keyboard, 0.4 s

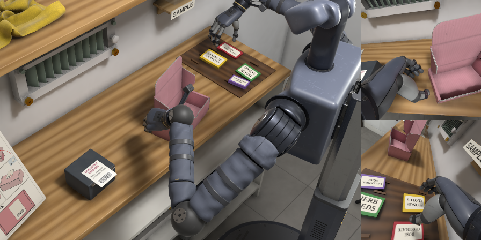R 240 1301 1771, -5 99 -14, -85 -12 -52, 77, tips 15 1 124, 21 92 126, 4 93 125, -12 93 122, -28 94 107. L 4 1292 1280, 21 88 42, 92 -3 -39, 47, tips 15 -16 124, 21 -78 125, 4 -78 125, -13 -78 122, -27 -80 109. Base. Camera 2268, 3 70 71, 100 -5 0

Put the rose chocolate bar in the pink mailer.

R> d32 f11 w49 i13 q16 j4
